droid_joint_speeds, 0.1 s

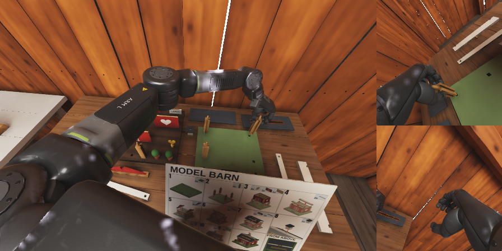R joints 76 93 -36 122 -94 60 -154, 410 -371 1290, 49 9 -87, 85 15 50, 40, tips 15 20 124, 21 74 125, 4 74 125, -12 75 122, -27 77 109. L joints 83 3 -94 52 106 -51 -34, 559 -101 939, 0 2 -100, -25 97 2, 16, tips 14 -33 125, 22 -65 124, 3 -65 124, -10 -40 66, -21 -39 59. Torso joints 342. Base. Head 22 51. Camera 67 26 1427, 57 24 -79, 38 -93 -1

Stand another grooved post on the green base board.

[0.00, 0.00, 0.00, 0.00, 0.00, 0.00, 0.00, 0.59, 0.000, 0.000, 0.000, 0.000, 0.000, 0.000, 0.000, 0.000, 0.000, 0.000, 0.000, 0.000, 0.000, 0.000, 0.000, -0.02, 0.00, -0.04, 0.03, -0.06, 0.08, 0.13, 0.99, 0.000, 0.000, 0.000, 0.000, 0.000, 0.000, 0.000, 0.000, 0.000, 0.000, 0.000, 0.000, 0.000, 0.000, 0.000, 0.000, 0.000, 0.000, 0.00, 0.00, 0.00]
